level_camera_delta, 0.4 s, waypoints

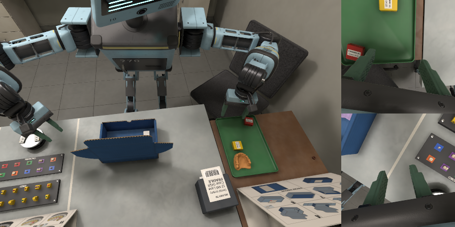R -413 650 315, 29 95 -8, -61 12 -78, 40. L 295 678 434, -1 99 -14, -99 0 13, 78. Base. Camera 1607, 3 84 54, 100 -4 0

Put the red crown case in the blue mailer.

R500500500500502500500 L600534534501507500500 B501500500
